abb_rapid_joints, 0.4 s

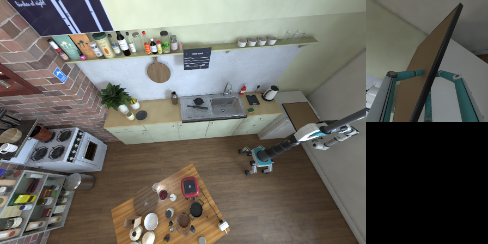R joints 2 67 -104 74 -65 -93 -2, 242 -572 -11, 92 -34 -18, -16 8 -98, 9, tips 0 -15 198, 5 7 197, -5 7 197. Torso joints 532. Base. Camera -430 1318 1698, 50 -1 -87, -8 -100 -4
MoveAbsJ [1.9,66.7,-103.7,74.4,-64.8,-93.2,-1.7], vmax, fine, tool0;
g_MoveTo 8.9;
Set_thumb [0.0,-14.8,198.2];
Set_index [4.8,7.4,196.6];
Set_middle [-4.7,7.5,196.5];
Set_torso [532.4];
Set_base [0.0,0.0,0.0];

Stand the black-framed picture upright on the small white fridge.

MoveAbsJ [2.0,68.0,-103.8,76.3,-64.9,-92.8,-2.7], vmax, fine, tool0;
g_MoveTo 22.5;
Set_thumb [0.0,11.7,187.7];
Set_index [-18.0,-10.5,183.3];
Set_middle [18.2,-10.5,183.3];
Set_base [0.0,0.1,0.0];
